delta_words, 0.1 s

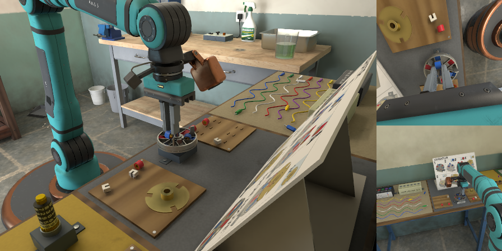R -48 290 567, 0 100 0, -79 0 62, 13. Camera 371, -1 45 89, 100 3 0

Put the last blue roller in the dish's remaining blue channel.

R down 2 away 1 close 4
